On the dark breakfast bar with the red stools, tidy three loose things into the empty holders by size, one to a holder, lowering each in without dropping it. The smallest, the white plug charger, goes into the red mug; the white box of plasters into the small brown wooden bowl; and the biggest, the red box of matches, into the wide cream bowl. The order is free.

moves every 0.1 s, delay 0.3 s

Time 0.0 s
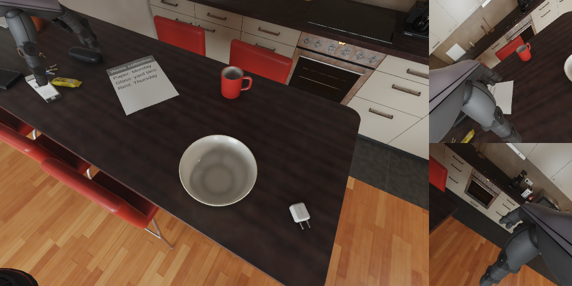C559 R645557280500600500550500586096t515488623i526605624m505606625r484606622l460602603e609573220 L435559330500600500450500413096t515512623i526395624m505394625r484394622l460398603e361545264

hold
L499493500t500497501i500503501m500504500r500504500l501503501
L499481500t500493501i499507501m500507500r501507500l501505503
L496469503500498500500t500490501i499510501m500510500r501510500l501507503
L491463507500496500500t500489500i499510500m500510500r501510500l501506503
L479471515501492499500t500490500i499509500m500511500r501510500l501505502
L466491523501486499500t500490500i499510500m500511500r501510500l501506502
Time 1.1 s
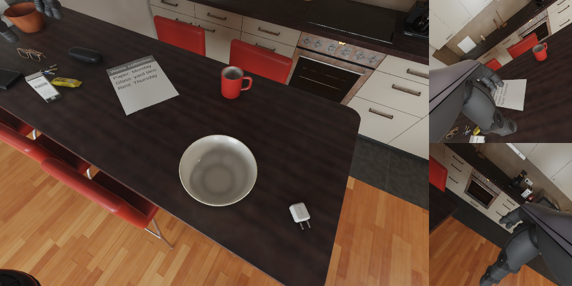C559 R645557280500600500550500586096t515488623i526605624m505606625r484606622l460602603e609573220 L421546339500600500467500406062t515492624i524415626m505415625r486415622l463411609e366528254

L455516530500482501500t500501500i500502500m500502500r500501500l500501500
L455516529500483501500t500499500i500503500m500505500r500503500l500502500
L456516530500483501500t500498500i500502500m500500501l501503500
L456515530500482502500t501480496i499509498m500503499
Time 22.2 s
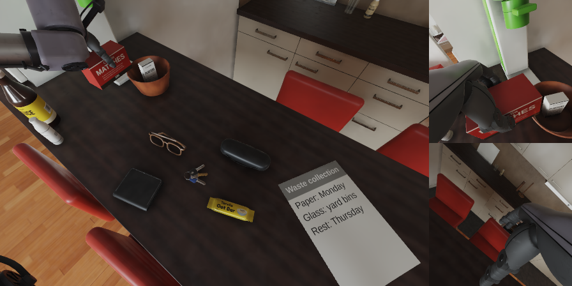C558 R644555281500600500550500586096t515488623i526605624m505606625r484606622l460602603e608572221 L420590380520594528581500441055t515490625i523420625m505420625r486420622l465422609e380530285

B498494493
Lt499489499i500506500r500502499 B496488486
B493481478
B490475470
B488469463
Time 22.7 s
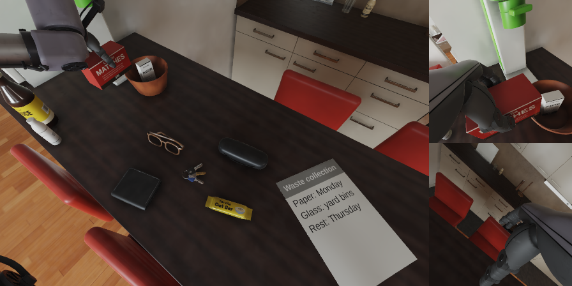C558 R646555278500600500551500586096t515488623i526605624m505606625r484606622l460602603e610572218 L423590379521594528580500440055t515490625i523420625m505420625r486420622l465422609e383530285

B486464457
B484459452
B481453445
B478448438
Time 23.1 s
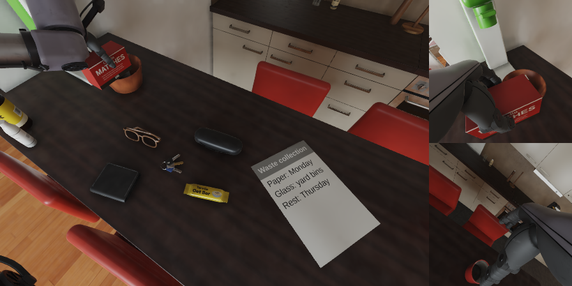C557 R648552278500600500552500585096t515488623i526605624m505606625r484606622l460602603e611569219 L426587382521594527580500439056t514490624i523420626m505420625r486420621l465422609e385527288

B477446435
B476442431
B474439427
B472436423
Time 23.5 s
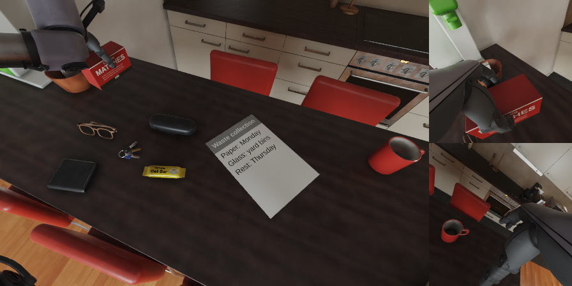C557 R656552271500600500554500584096t515488623i526605624m505606625r484606622l460602603e617569212 L435587378521594527579500438056t514490624i523420626m505420625r486420621l465422609e392527285

B471435421
B471434420
B471433419
L500500499t501488499i500506499m500502500r500501500l499501500 B471434420
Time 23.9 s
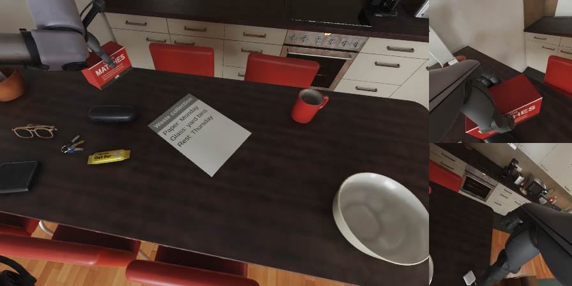C558 R654553266500600500555500584096t515488623i526605624m505606625r484606622l460602603e615569208 L435588377522594527578500437056t514490624i523420626m505420625r486420621l465422609e391527285

B472435422
B473436424
B473437425
B474440428
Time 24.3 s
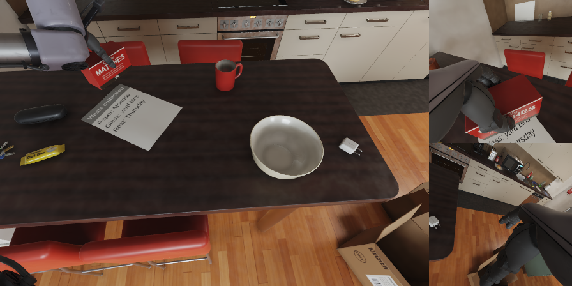C557 R656552269500600500554500584096t515488623i526605624m505606625r484606622l460602603e617568211 L435587377521594527579500438055t514490624i523420625m505420625r486420622l465421609e393526284

B476444432
B477446434
B480451441
B482455446
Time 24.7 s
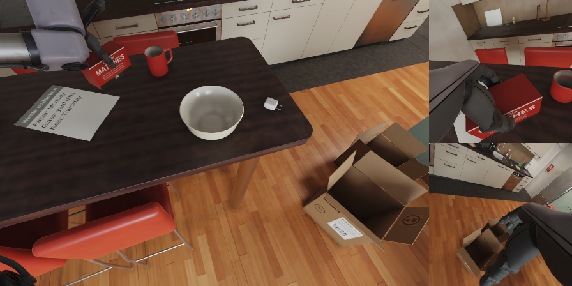C558 R654558273500600500554500584096t515488623i526605624m505606625r484606622l460602603e616574214 L435592382521594527578500438055t515490624i523420625m505420625r486420622l465421609e391532290

B484460452
B486465458
B489471466
B491477473
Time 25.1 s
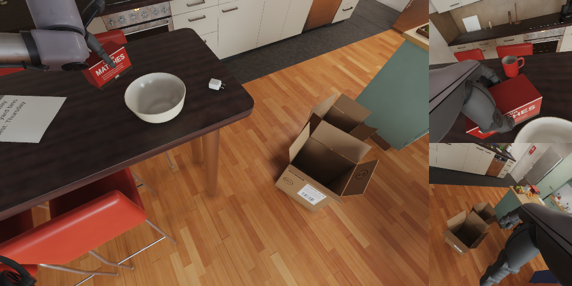C559 R648560271500600500553500585096t515488623i526605624m505606625r484606622l460602603e610576212 L427595378521594527579500439055t515490624i523420625m505420625r486420622l465421609e384535285

B494482480
B496488487
B498495494
hold
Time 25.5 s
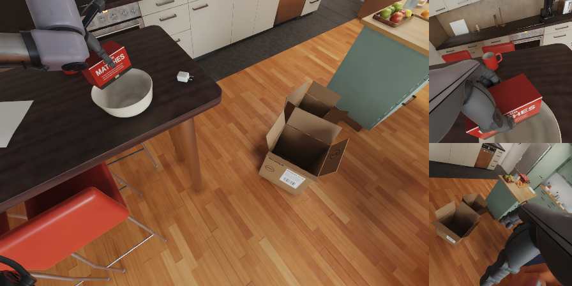C557 R646554280500600500550500586096t515488623i526605624m505606625r484606622l460602603e610570220 L421589379520594528581500441055t515490624i523420625m505420625r486420622l465421609e382528285

hold
hold
hold
L498511500
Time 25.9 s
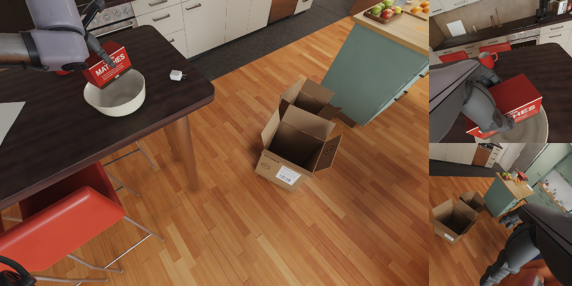C558 R642556285500600500548500588096t515488623i526605624m505606625r484606622l460602603e608572224 L415590377520594529583500444055t515490624i523420625m505420625r486420622l465421609e378530282

L496522501
L495532501500499500500
L495536501
L496536501
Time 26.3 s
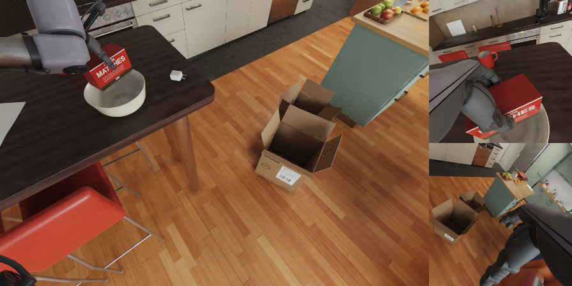C558 R642556285500600500548500588096t515488623i526605624m505606625r484606622l460602603e608572224 L414595377520594528582500443055t515490624i523420625m505420625r486420622l465421609e377534283

L497534501t501489500i500506500l499501500
L499529500i500506500l499501500
L500523500i500506500l499502500
L500517500t501489499i500506499l499502500
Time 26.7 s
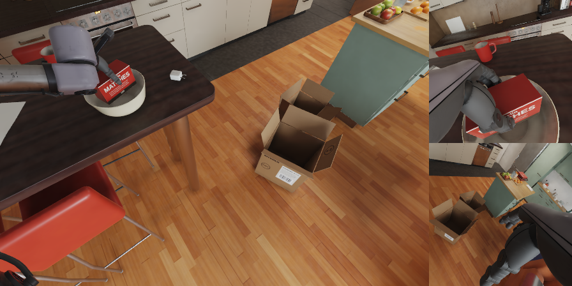C558 R642556285500600500548500588096t515488623i526605624m505606625r484606622l460602603e608572224 L412610378519594529583500444056t515490624i523420625m505420625r486420622l465421609e375543286

L500513500i500506499l499502500
L500507500i500506499l499502500
Li500506500l499502500
Li500506500l499502500
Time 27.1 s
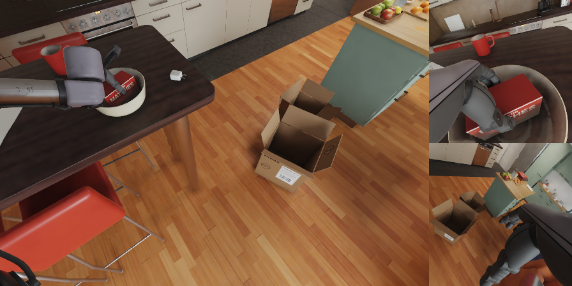C558 R642556285500600500548500588096t515488623i526605624m505606625r484606622l460602603e608572224 L413619378519594529583500444056t515490625i524420625m505420625r486420622l465422609e375546288

Li500507500l499502500
Lt500492500i500505500l499501500
L500501499499498500500t500497500i500502500m500501500r500501500
Lt500501500i500499500m500499500r500499500l500499500
L501501500
L501501500500499500500i500499500m500499500r500498500l500499500
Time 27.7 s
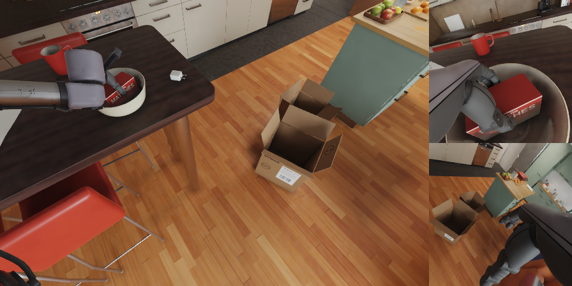C558 R642556285500600500548500588096t515488623i526605624m505606625r484606622l460602603e608572224 L412619378519594529583500445056t516490625i524420626m505420625r486420622l465422609e376545289

Lt500501500i500499500m500499500l500499500
Lt500503500i500497500m500497500r500497500l499497500
Lt500507500i501493500m500492500r499492500l498492500
Lt500505500m500493500l498491500
